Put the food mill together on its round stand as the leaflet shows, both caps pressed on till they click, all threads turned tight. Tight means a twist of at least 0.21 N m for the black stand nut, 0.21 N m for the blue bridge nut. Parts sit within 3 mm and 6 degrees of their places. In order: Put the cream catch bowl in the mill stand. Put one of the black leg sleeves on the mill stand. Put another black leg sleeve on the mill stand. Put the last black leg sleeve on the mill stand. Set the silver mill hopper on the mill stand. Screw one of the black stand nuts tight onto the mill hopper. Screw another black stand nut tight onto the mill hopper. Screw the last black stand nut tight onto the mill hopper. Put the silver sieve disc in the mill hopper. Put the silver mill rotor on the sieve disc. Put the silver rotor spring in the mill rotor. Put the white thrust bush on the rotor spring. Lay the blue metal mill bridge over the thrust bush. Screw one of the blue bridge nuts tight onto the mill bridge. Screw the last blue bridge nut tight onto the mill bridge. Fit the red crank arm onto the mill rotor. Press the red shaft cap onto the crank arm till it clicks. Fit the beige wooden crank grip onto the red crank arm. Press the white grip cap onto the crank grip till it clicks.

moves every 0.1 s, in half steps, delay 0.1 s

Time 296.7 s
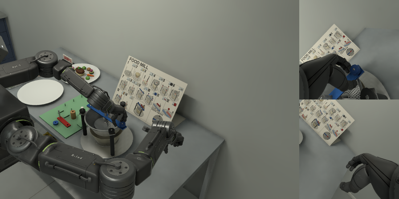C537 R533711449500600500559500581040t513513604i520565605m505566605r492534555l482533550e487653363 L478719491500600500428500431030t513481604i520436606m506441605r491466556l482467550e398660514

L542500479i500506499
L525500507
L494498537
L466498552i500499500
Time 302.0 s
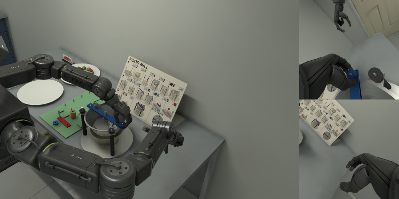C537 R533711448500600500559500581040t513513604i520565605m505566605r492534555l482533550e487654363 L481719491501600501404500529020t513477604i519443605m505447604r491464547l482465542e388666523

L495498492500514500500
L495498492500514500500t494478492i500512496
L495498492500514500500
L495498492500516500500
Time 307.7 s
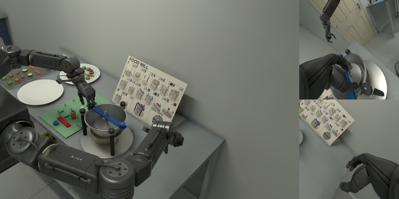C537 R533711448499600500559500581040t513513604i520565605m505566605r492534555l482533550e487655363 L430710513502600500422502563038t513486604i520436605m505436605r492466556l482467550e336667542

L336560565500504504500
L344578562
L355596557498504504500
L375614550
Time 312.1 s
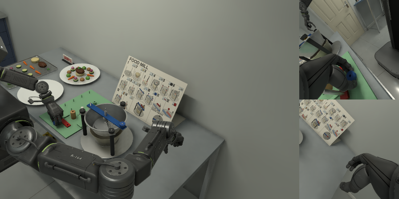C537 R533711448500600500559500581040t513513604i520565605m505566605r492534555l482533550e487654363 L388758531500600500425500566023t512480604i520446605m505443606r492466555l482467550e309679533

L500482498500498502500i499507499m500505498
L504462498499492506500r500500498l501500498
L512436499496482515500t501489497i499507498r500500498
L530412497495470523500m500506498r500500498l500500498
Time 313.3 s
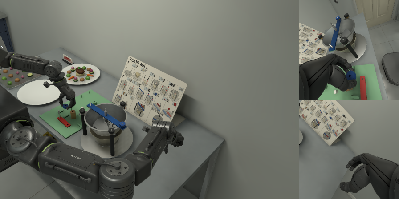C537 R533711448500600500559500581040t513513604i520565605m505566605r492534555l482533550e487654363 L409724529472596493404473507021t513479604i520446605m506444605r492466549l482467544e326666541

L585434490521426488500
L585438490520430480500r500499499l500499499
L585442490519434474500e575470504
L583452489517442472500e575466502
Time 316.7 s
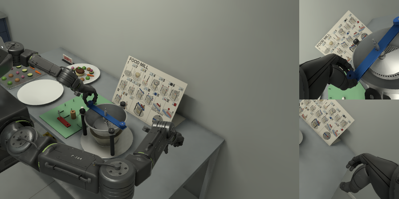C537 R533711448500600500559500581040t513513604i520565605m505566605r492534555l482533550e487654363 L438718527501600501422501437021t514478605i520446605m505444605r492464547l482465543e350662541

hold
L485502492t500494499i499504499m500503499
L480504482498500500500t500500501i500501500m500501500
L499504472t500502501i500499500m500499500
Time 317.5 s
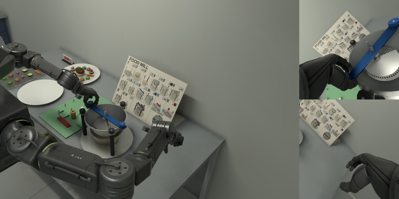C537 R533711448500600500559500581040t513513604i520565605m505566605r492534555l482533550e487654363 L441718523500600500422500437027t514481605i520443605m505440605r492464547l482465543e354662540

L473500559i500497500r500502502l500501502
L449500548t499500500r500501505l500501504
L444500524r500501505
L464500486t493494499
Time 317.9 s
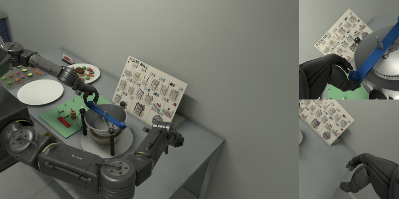C537 R533711448500600500559500581040t513513604i520565605m505566605r492534555l482533550e487653363 L436718531500600500422500437031t515484605i520440605m505441605r492466551l482466546e346662542

L493500455t498497499l501501502
L526498441r500500502l501501502e550498494
L548498444i500503500
L547498475i500507499m501500500
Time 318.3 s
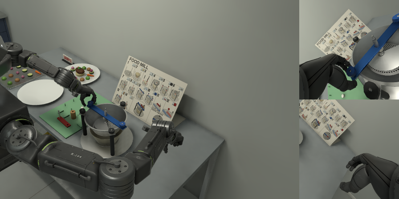C537 R533711449500600500559500581040t513513604i520565605m505566605r492534555l482533550e487654363 L438719525501600500422501437031t512481604i520438606m504436606r492466553l482467548e351663541

L531498507r500500501l500500501
L499496542i500501500m501503500
L469498560m500501500r500500501l500500501
L449500548r500500501
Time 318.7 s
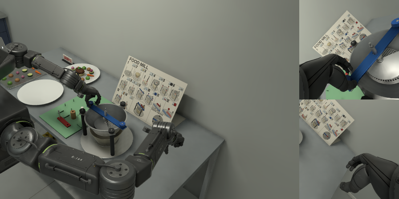C537 R533711448500600500559500581040t513513604i520565605m505566605r492534555l482533550e487654363 L441718527500600500422500437030t517483605i520441605m506441605r492466554l482467549e352663541

L444500524
L466500488t495494500
L493500455t498498500e516496498
L526498441t500499500
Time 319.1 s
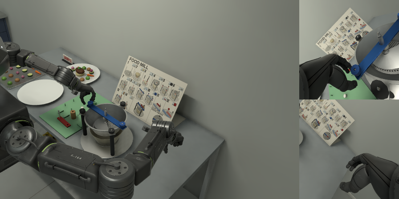C537 R533711449500600500559500581040t513513604i520565605m505566605r492534555l482533550e487654363 L434719529501600500422501437029t512481605i520438606m505441605r492466555l482467550e346663542

L546498444
L547500475t501500500i500507499
L533498506t500501500
L499498542i500501500
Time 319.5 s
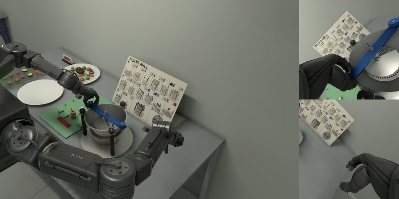C537 R533711448500600500559500581040t513513604i520565605m505566605r492534555l482533550e487654363 L442719523500600500422500437028t513480604i520441605m505440605r492466555l482467550e354663540

L469500560i500499500
L449500548i500499500
L444500524
L466500486t495494499e482496502
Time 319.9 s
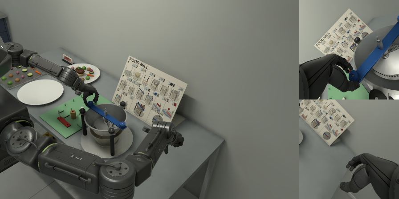C537 R533711448500600500559500581040t513513604i520565605m505566605r492534555l482533550e487654363 L437718530500600500422500437032t514485605i520440605m505441605r492466555l482467550e349663541

L493500455t499497500e516498498
L526498441t500499500e550496494
L546498446
L545498475i500507499
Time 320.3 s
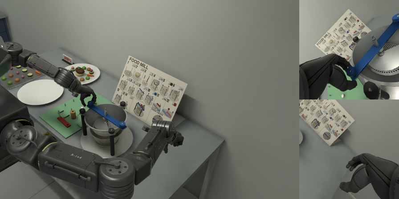C537 R533711449500600500559500581040t513513604i520565605m505566605r492534555l482533550e487654363 L438719525501600500422501437031t512481605i520438606m505436606r492466555l482467550e351662541

L531498507
L499498540i500501500
L471500560
L449500550
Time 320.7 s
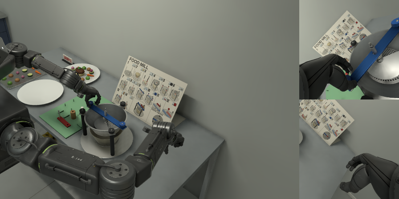C537 R533711448500600500559500581040t513513604i520565605m505566605r492534555l482533550e487654363 L440719527500600500422500437031t517484605i520441605m505440605r492466555l482467550e352663541

L444500524
L466500488t495494499
L495500454t499498500
L527498441e550496494
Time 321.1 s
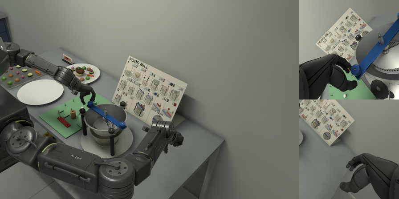C537 R533711449500600500559500581040t513513604i520565605m505566605r492534555l482533550e487654363 L434719529501600500422501437029t512481604i520439606m505441605r492466555l482467550e346663542

L546500444
L545500475
L531498509
L499498542
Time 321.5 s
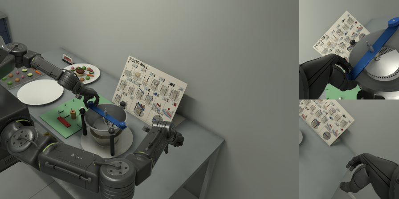C537 R533711448500600500559500581040t513513604i520565605m505566605r492534555l482533550e487654363 L442719523500600500422500437028t512481605i520441605m505440605r492466555l482467550e354663541

L468498558
L449500548
L444500524t495497499
L466500488t495494499
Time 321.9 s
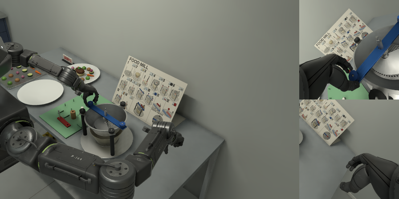C537 R533711448500600500559500581040t513513604i520565605m505566605r492534555l482533550e487654363 L436719531501600500422500437030t513483605i520441605m505441605r492466555l482467550e346663542

L493500455t499498499
L526500441e550498494
L546500444
L547500475i500507499
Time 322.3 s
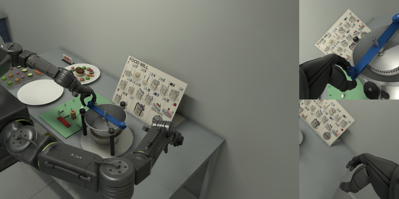C537 R533711449500600500559500581040t513513604i520565605m505566605r492534555l482533550e487654363 L438719525501600500422501437031t512481604i520438606m505436606r492466555l482467550e351663541

L533498506
L501496542i500501500
L469498560i500499500
L447500548
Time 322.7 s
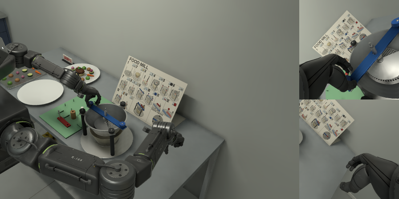C537 R533711448500600500559500581040t513513604i520565605m505566605r492534555l482533550e487654362 L441719526500600500422500437028t514481604i520441605m505440605r492466555l482467550e354663541

L443500529t495497500
L457500511t495494500
L476500501
Lt500499500
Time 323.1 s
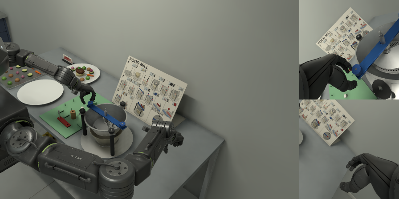C537 R533711449500600500559500581040t513513604i520565605m505566605r492534555l482533550e487654363 L433719531501600500422501437028t512481605i520440605m505441605r492466555l482467550e344663542

Lt501500500
Lt501501500
hold
L501500488
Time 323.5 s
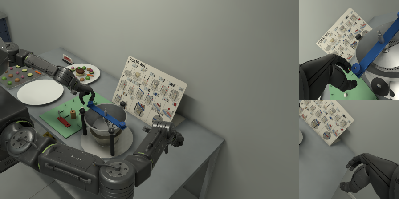C537 R533711448500600500559500581040t513513604i520565605m505566605r492534555l482533550e487654363 L433719531500600500422500437028t513481605i520440605m505441605r492466555l482467550e344663542

L508500465
L524498447e548500495
L544498443e567500490
L550498458i501506500e567498488
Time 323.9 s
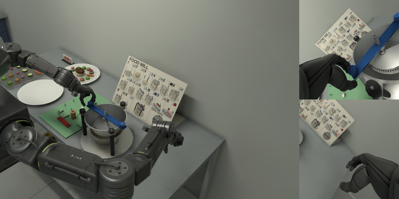C537 R533711449500600500559500581040t513513604i520565605m505566605r492534555l482533550e487654363 L437719526500600500423501437032t513481605i520436606m505438606r492466555l482467550e349663541

L543500489i500506500
L515498524i500502500
L482500554
L456500555i500499500
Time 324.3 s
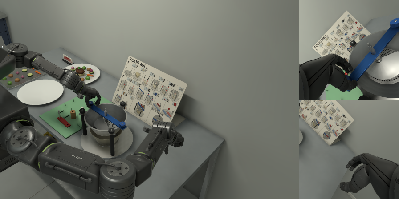C537 R533711448500600500559500581040t513513604i520565605m505566605r492534555l482533550e487653363 L441719526500600500422500437029t514482605i520441605m505440605r492466555l482467550e353663541

L444500539
L455500507t494495499
L478500468t497496499
L510498445e536496496
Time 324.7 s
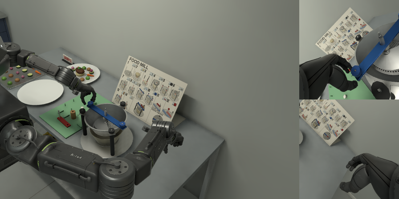C537 R533711449500600500559500581040t513513604i520565605m505566605r492534555l482533550e487653363 L434719530501600500422500437028t512481604i520440606m505441605r492466555l482467550e345663542

L539498439
L550498458i500506499
L541498491t501501501i500506499
L515498526i500502499
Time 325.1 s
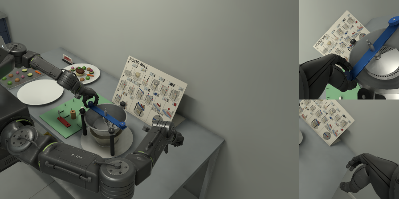C537 R533711448500600500559500581040t513513604i520565605m505566605r492534555l482533550e487654363 L441719523500600500422500437028t512481604i520441605m505440605r492466555l482467550e354663541

L482498556
L456500555i500499500
L444500539t498499499
L454500505t494494499
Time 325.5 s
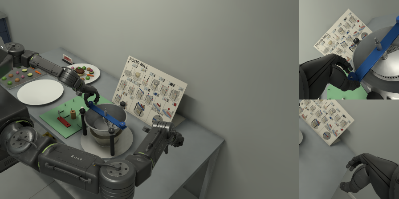C537 R533711448500600500559500581040t513513604i520565605m505566605r492534555l482533550e487654363 L437719530500600500422500437031t515484605i520441605m505441605r492466555l482467550e347663542

L478500468
L510500445t499499500e534500496
L540500441e563502491
L550500458t500501500i501506500e561500491
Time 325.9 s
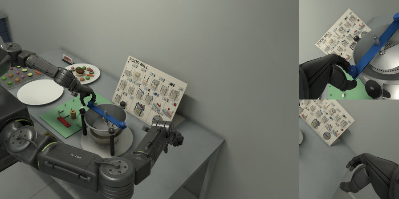C537 R533711449500600500559500581040t513513604i520565605m505566605r492534555l482533550e487654363 L437719526501600500423501437032t512480605i520436606m505437606r492466555l482467550e349663541

L541498489i500507500e542498493
L515498526i500502500
L482498554
L458500557i500499500
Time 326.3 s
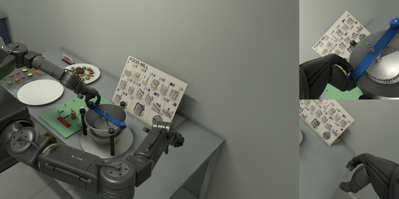C537 R533711448500600500559500581040t513513604i520565605m505566605r492534555l482533550e487654363 L441719526500600500422500437029t514482605i520441605m505440605r492466555l482467550e353663541

L444500539
L455500507t495495499
L478500468t498496499
L510498445
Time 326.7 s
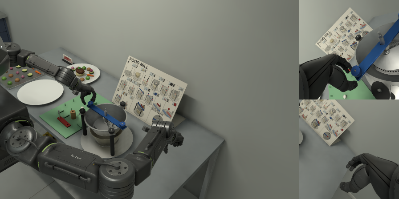C537 R533711449500600500559500581040t513513604i520565605m505566605r492534555l482533550e487654363 L434719530501600500422501437028t512481604i520441605m505441605r492466555l482467550e345663542

L539498439e563502491
L548500458e561498491
L541500489i500506499
L515498526i500502499
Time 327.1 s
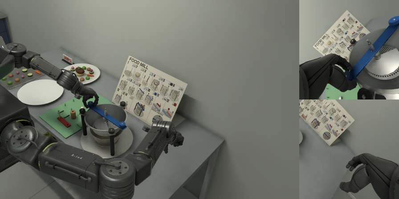C537 R533711448500600500559500581040t513513604i520565605m505566605r492534555l482533550e487654363 L441719523500600500422500437028t512480604i520440605m505440605r492466555l482467550e354663541

L484498556t500501501i500501500
L458498557i500499500
L444500539
L453500507t494495499
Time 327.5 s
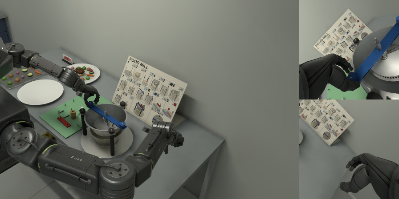C537 R533711448500600500559500581040t513513604i520565605m505566605r492534555l482533550e487654363 L437719530500600500422500437032t514485605i520441605m505441605r492466555l482467550e348663542

L478500468t497496499
L510500445t500498499
L539498439t501500500e563500491
L550500458i501506500
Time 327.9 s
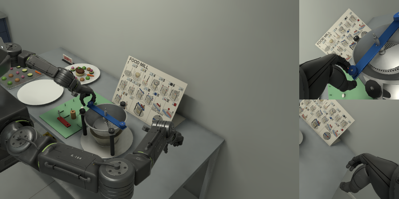C537 R533711449500600500559500581040t513513604i520565605m505566605r492534555l482533550e487654363 L437719526501600500423501437032t512481604i520436606m505437606r492466555l482467550e349664541

L541498489i500506499
L515498526i500502500
L482498554
L458500557i500499500
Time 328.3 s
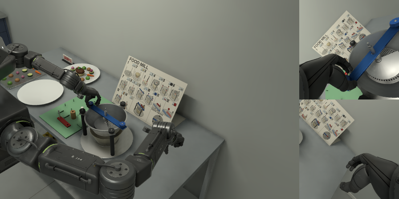C537 R533711448500600500559500581040t513513604i520565605m505566605r492534555l482533550e487654363 L442719525500600500422500437028t513481604i520441605m505440605r492466555l482467550e354663540

L444500539
L455502507t494495499
L481500470t497495499
L512500448t499498500e534500496
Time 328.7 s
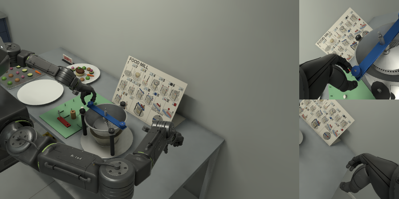C537 R533711449500600500559500581040t513513604i520565605m505566605r492534555l482533550e487654363 L434719530501600500422501437028t512481604i520440605m505441605r492466555l482467550e345664542

L538498443e561500491
L544498461t501501500e557496491
L537498490i500505500
L513498523
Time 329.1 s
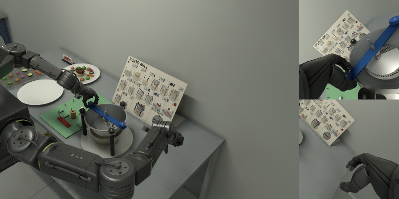C537 R533711448500600500559500581040t513513604i520565605m505566605r492534555l482533550e487654363 L441719523500600500422500437029t513481604i520440605m505440605r492466555l482467550e353663541

L483498548i500501500
L461500551
L449500534i500499500
L456500517t494495500
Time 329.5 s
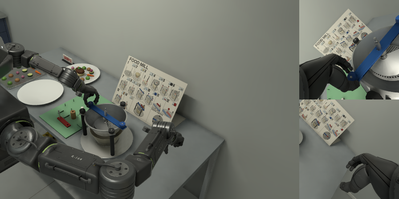C537 R533711448500600500559500581040t513513604i520565605m505566605r492534555l482533550e487654363 L437719530500600500422500437031t515484604i520441605m505441605r492466555l482467550e348663541

hold
L486500498t499499500
hold
hold
